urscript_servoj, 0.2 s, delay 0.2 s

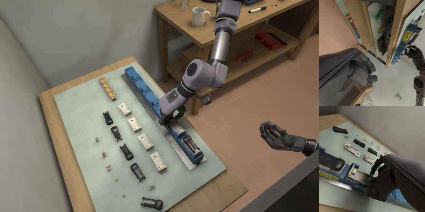R joints -39 12 99 -33 -43 79, 204 -403 65, 0 0 -100, 66 -75 0, 8, tips 15 30 108, 22 62 110, 5 44 68, -12 42 60, -27 39 54. L joints -6 -9 46 63 -86 21, 100 -61 41, -45 -80 40, -11 50 86, 10, tips 15 -34 124, 22 -59 125, 5 -59 125, -12 -60 122, -31 -61 110. Torso joints 661. Base. Camera 614 -269 707, -57 -25 -78, -34 94 -5
servoj([-0.6890, 0.2059, 1.7362, -0.5674, -0.7559, 1.3771]) # right
rq_move(235) # right
set_thumb([0.015, 0.030, 0.108]) # right
set_index([0.022, 0.062, 0.110]) # right
set_middle([0.005, 0.044, 0.068]) # right
set_ring([-0.012, 0.042, 0.060]) # right
set_little([-0.027, 0.039, 0.054]) # right
servoj([-0.1089, -0.1609, 0.7971, 1.0981, -1.5014, 0.3690]) # left
rq_move(229) # left
set_thumb([0.015, -0.034, 0.124]) # left
set_index([0.022, -0.059, 0.125]) # left
set_middle([0.005, -0.059, 0.125]) # left
set_ring([-0.012, -0.060, 0.122]) # left
set_little([-0.031, -0.061, 0.110]) # left
set_torso([0.661])
set_base([0.000, 0.000, 0.0000])

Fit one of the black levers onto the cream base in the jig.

servoj([-0.5646, 0.2405, 1.7822, -0.3740, -0.7882, 1.0488]) # right
rq_move(212) # right
set_thumb([0.016, 0.024, 0.109]) # right
set_index([0.023, 0.070, 0.110]) # right
set_middle([0.005, 0.044, 0.074]) # right
set_ring([-0.012, 0.041, 0.066]) # right
set_little([-0.027, 0.038, 0.058]) # right
servoj([-0.1085, -0.1608, 0.7980, 1.0981, -1.5019, 0.3699]) # left
rq_move(230) # left
set_thumb([0.015, -0.035, 0.124]) # left
